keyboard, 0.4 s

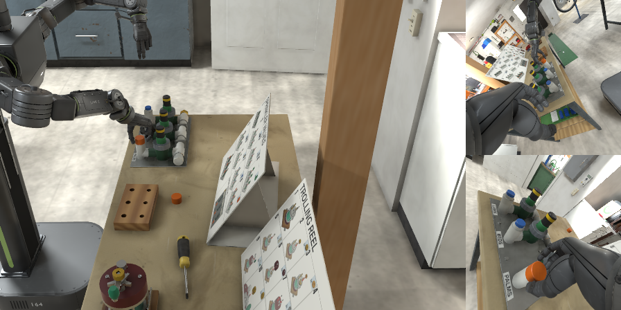R -303 914 1432, 0 100 0, 79 0 62, 38, tips 17 10 105, 22 63 106, 1 58 104, -8 35 48, -18 34 44. L -357 792 1859, 1 100 0, -29 0 96, 31, tips 13 -17 105, 20 -61 105, 6 -61 105, -9 -34 55, -18 -32 50. Base. Camera 995, 0 56 83, 100 -1 0

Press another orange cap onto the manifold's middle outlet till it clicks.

R> a14 r36 s25 z12 thumb -2 3 0 index -1 2 -1 middle 2 2 0 ring 0 0 3 little -1 0 2
